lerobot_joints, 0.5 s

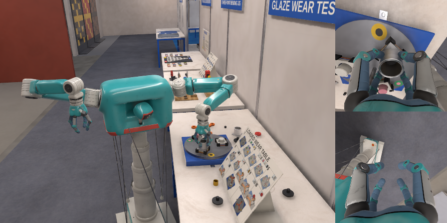R joints 107 91 -80 120 -61 96 -10, 346 -334 333, -1 0 -100, -48 -88 0, 44, tips 0 -29 123, 29 0 123, 0 29 123, -29 0 123. L joints 67 83 -77 134 -96 75 19, 323 316 103, -1 1 -100, 68 -74 -1, 43, tips 0 28 122, 28 0 122, 0 -28 121, -28 0 121. Torso joints 489. Base. Camera 1611 -265 897, -89 26 -38, 30 95 -4
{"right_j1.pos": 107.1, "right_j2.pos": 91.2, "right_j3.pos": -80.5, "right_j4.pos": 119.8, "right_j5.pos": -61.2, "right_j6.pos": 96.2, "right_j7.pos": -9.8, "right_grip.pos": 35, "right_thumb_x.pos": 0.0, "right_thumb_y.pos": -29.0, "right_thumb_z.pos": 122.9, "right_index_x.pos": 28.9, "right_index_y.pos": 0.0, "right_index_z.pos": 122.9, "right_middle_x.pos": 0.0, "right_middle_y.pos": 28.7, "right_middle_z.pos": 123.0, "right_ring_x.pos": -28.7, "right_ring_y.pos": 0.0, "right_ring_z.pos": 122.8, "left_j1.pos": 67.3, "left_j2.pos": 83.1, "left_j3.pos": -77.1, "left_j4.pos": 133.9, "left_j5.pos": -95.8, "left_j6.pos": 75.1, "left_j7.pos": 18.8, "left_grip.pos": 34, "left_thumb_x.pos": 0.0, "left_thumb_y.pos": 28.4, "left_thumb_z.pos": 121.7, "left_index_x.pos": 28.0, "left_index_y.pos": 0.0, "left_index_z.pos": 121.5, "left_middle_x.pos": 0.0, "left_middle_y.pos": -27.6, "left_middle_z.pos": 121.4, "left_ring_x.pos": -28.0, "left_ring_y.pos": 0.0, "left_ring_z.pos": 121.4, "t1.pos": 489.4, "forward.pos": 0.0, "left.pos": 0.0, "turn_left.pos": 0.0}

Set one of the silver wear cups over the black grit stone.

{"right_j1.pos": 107.1, "right_j2.pos": 91.2, "right_j3.pos": -80.5, "right_j4.pos": 119.8, "right_j5.pos": -61.2, "right_j6.pos": 96.2, "right_j7.pos": -9.8, "right_grip.pos": 35, "right_thumb_x.pos": 0.0, "right_thumb_y.pos": -28.7, "right_thumb_z.pos": 123.0, "right_index_x.pos": 28.8, "right_index_y.pos": 0.0, "right_index_z.pos": 122.9, "right_middle_x.pos": 0.0, "right_middle_y.pos": 29.0, "right_middle_z.pos": 123.1, "right_ring_x.pos": -29.1, "right_ring_y.pos": 0.0, "right_ring_z.pos": 122.9, "left_j1.pos": 67.2, "left_j2.pos": 83.0, "left_j3.pos": -77.1, "left_j4.pos": 133.9, "left_j5.pos": -95.9, "left_j6.pos": 75.1, "left_j7.pos": 18.8, "left_grip.pos": 43, "left_thumb_x.pos": 0.0, "left_thumb_y.pos": 34.0, "left_thumb_z.pos": 121.9, "left_index_x.pos": 34.2, "left_index_y.pos": 0.0, "left_index_z.pos": 122.6, "left_middle_x.pos": 0.0, "left_middle_y.pos": -34.3, "left_middle_z.pos": 122.3, "left_ring_x.pos": -34.4, "left_ring_y.pos": 0.0, "left_ring_z.pos": 122.3, "t1.pos": 489.3, "forward.pos": 0.0, "left.pos": 0.0, "turn_left.pos": 0.0}
